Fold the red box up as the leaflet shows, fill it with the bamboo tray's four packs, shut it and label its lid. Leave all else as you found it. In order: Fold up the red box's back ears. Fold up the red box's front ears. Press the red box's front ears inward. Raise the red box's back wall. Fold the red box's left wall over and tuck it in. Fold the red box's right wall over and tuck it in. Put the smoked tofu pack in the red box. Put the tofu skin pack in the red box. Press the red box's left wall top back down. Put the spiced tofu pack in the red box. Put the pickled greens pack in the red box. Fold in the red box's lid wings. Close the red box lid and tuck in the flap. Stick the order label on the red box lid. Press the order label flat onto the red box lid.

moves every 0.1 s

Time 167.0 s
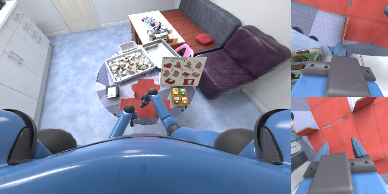C563 R486715343462592505521504598074e539650266 L467720307500600500600500497000e437653234 E500562

R486512503504483504500
R488512502503485503500
R492507501502491502500
R497503500501497501500
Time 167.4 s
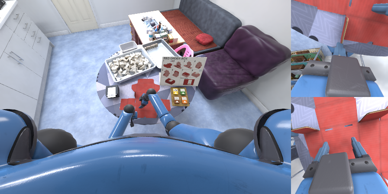C563 R482719344458591501503500600074e537648271 L467720307500600500600500497000e437653233 E500562

hold
hold
R501507499500500500500 L501500501
R501516498 L502500502
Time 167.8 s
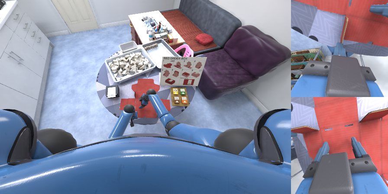C563 R482722344458591501503500600074e537648272 L467720307500600500600500497000e437653234 E500562

R499517499 L501501504
R498513500 L500500506
R500502499 L500499499
hold
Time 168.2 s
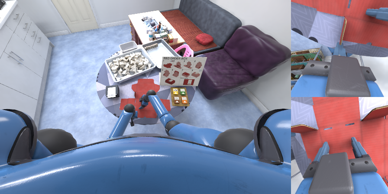C563 R482723343458591501503500600074e537648272 L467720308500600500600500497000e438653234 E500562

L500500497
R500500500
hold
R500501500 L500500501
R499505501 L500501504
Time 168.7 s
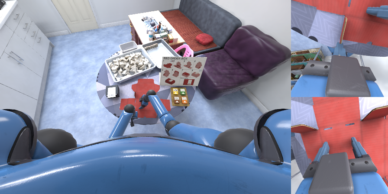C563 R482723344458591501503500600074e537648272 L467720308500600500600500497000e437653234 E500562

R499508501 L500499507
R499509500 L500494507
L500490507
R499508499 L500487509
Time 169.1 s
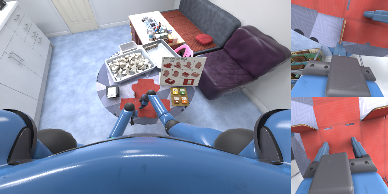C562 R482724345458591501503500600074e536648274 L467718311500600500600500497000e438653237 E500562

L500485512
L501485515
L501486518
L501487522
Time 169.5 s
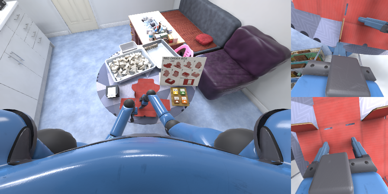C562 R482724345458591502503500600074e536648274 L468712315500600499600500497000e440653241 E500562

R499509499 L500489525
L500492526
R499508500 L501495527
L500499528
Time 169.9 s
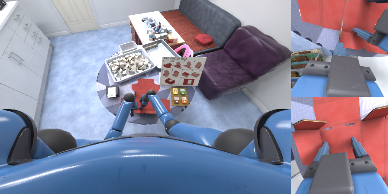C562 R482724345458591501503500600074e536647274 L468707324500600499600500497000e443653250 E500562

L500502528
L502505526
L503506524
L502505520
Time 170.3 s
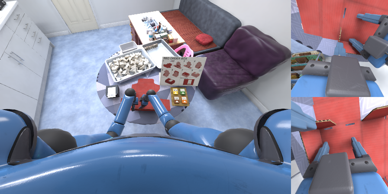C562 R482724345458591501503500600074e536648274 L469709335500600500600500497000e445652259 E500562

L501504515
L500502509
hold
hold
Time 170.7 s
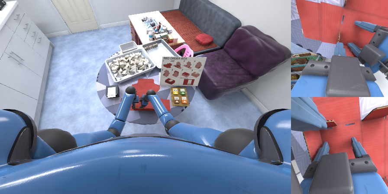C562 R482724345458591501503500600074e536648274 L469709338500600500600500497000e446651262 E500562

L499495521502500500500
L499489540503500500500
L499488548503500500500
L499491547502500500500
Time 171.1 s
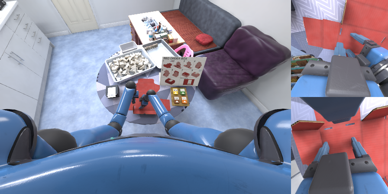C563 R482724345458591501503500600074e536648274 L469705351500600503600500497000e449648273 E500562

L500495547502500500500
L501499548503500500500
L501500548503500500500
L500502547503500500500
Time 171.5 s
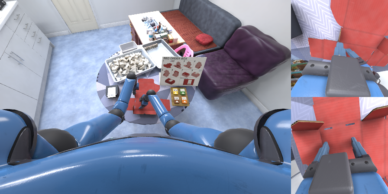C562 R482724345458591501503500600074e536648274 L469704372500600506600500497000e452640291 E500562

L500512541503500500500
L500523531503500500500
L500533516503500499500
L500539505503500499500
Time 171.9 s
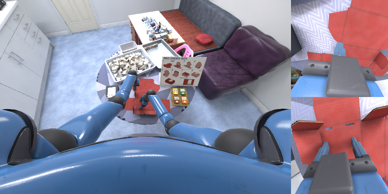C563 R482724344458591501503500600074e536648273 L469713385500599510600500497000e454629305 E500562

L500528500
L500511500
L500504500501500500500
L500502501
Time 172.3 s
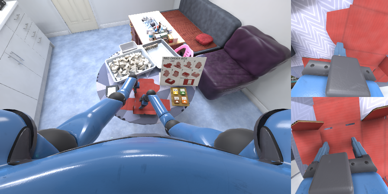C563 R482724345458591501503500600074e536648274 L469720385500599512600500497000e454626308 E500562

hold
hold
hold
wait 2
L499503502
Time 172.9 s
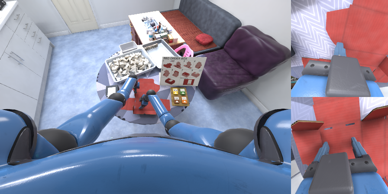C563 R482724345458591501503500600074e536648274 L469720385500599513600500497000e454626308 E500562

hold
hold
hold
L500501496499500500500
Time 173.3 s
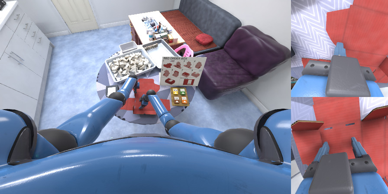C563 R482724345458591501503500600074e536648274 L469720385500599512600500497000e454625309 E500562

L499501491
R498508502500500500500 L499497491499501500500
R498508503 L500491494498501500500
R498508504 L500490492
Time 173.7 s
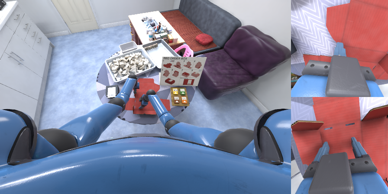C562 R482724345458591501503500600074e536647274 L469717382501599512600500496000e453631303 E500562

L499490490
L498490485
L499490483
L499492480
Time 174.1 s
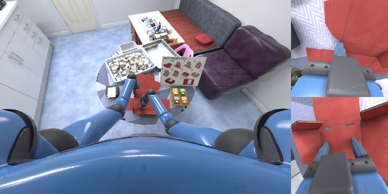C562 R482724345458591501503500600073e536647274 L469710377501599512600500496000e452638295 E500562

R498508503 L498494477498500500500
R498508502 L498496475499500500500
L498499475
L498503474499500500500
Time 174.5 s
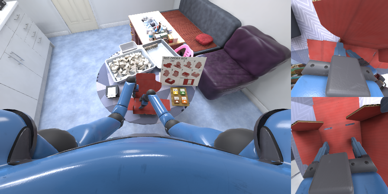C562 R482724345458591501503500600073e536647274 L469707368501599513600500496000e450644283 E500562

L498505473
L499508474500500500500
L499510477
L499510481
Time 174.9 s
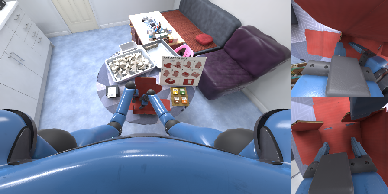C562 R482724345458591501503500600073e536647274 L468708356501599515600500496000e448649272 E500562

L499510486
L499510491
L499510495
L499509498
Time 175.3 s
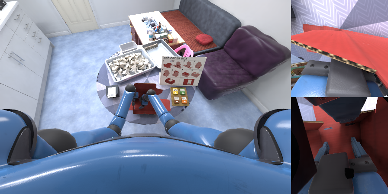C562 R482724345458591501503500600073e536647275 L468710352501599515600500496000e447650268 E500562

hold
hold
hold
R507489500500500497508
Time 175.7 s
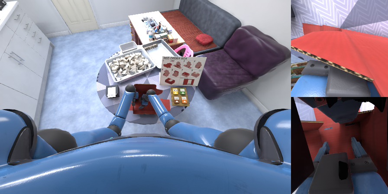C562 R482723345459591501503500600074e536647275 L468710352501599514600500496000e447650267 E500562

R518471497500500492500
R530464494500500488500
R539467489500500484500
R543471484502501483500
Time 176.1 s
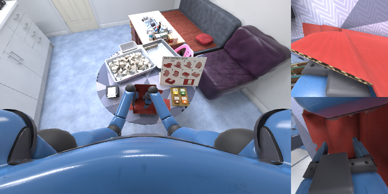C563 R496708340477597502503498600081e540650267 L468710352501599514600500496000e447650266 E500562

R543475480504501485500
R545481478505501486500
R545490479506501487500
R538509483505501490500
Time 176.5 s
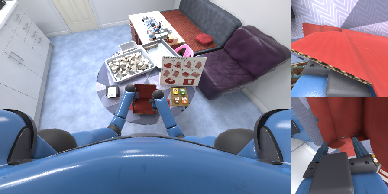C563 R515702331496599511504489599081e545653253 L468710352501599514600500496000e447650266 E500562

R528524489504500494500
R515519495
R505507499501500499500
hold
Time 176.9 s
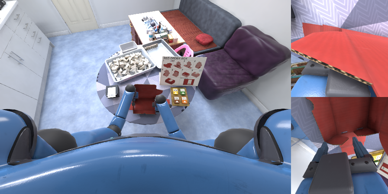C563 R521708329500599514503486599081e548653246 L468710352501599514600500496000e447650266 E500562

hold
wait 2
R500501502
R500501503
hold
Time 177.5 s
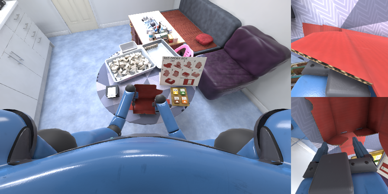C563 R521708329500599514503486599081e548653246 L468710352501599514600500496000e447650266 E500562

hold
hold
R499503502
R499504505500501500500
R499500509
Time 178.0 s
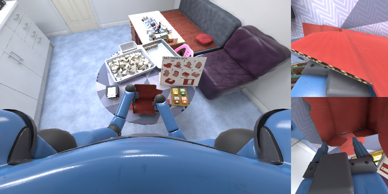C563 R521709330500599514504486599082e548653247 L468710352501599514600500496000e447650266 E500562

R500496512
R500495514
R500496515
R500498516
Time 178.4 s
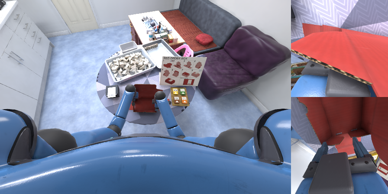C563 R521707336500599514504486599082e546653252 L468710352501599514600500496000e447650266 E500562

R500499517
R501501516
R501502516499500500500
R500506514495500500500
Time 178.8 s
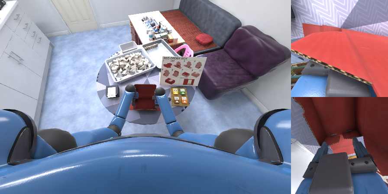C563 R521707343500599512504488599082e544652258 L468710352501599515600500496000e447650267 E500562

R500509513491500500500
R500510509491500500500
R500509505494500500500
R500507501497500500500
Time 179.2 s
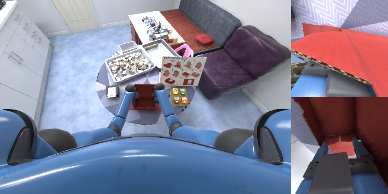C563 R521709346500600500504500600081e542650269 L468710352501599515600500496000e447650266 E500562

hold
R500505500
hold
R500505500500500500474
R500506500
hold
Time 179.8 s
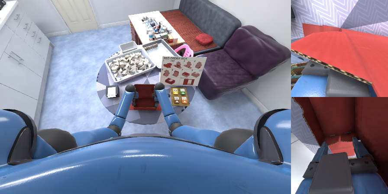C563 R521709346500600500504500600080e542649270 L468710352501599515600500496000e447650267 E500562

R499507499
R499507497
R499507496
hold
R499507496
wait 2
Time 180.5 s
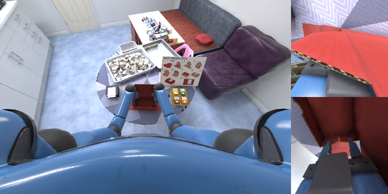C563 R521710347500600501504499600056e542649269 L468710352501599515600500496000e447650267 E500562

R499507498499500500506 L502504500
R499507500 L502502500
R499507501 L493493500496500500500
L480484500494499500500
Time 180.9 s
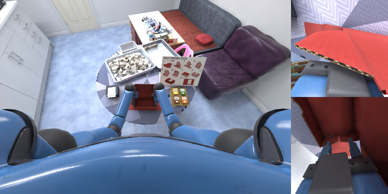C562 R521709347501600501504499600061e542649270 L466708352500599511600500497000e447650268 E500562

R500506501 L467488501494499500500
L458500501493500500500
L455506501494500500500
L457509500495499501500
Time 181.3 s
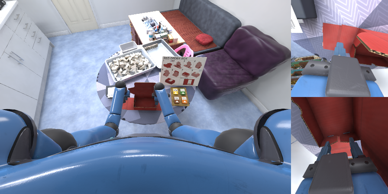C563 R521709347501600501504499600062e542649270 L448707351501600503600499498000e444650270 E500562

L459516498
L461521497498500500500
L463524496
L467524497
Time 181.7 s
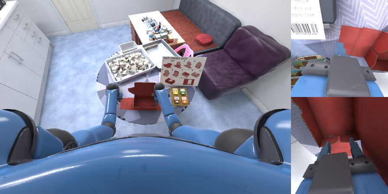C562 R521709347501600501504499600062e542649270 L433715350501600500600499498000e439649271 E500562

L480516498500500501500
L493505500
hold
hold
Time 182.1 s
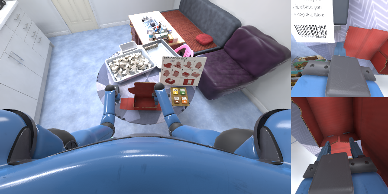C562 R521709347501600501504499600062e542649270 L428719349500600500600500498000e438649271 E500562

hold
hold
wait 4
L502511501
L504519501
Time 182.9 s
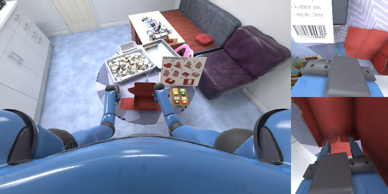C562 R521709347501600501504499600062e542649270 L428720349500600500600500498000e438649271 E500562

L504518501
L503512501
L503507501
L504502502
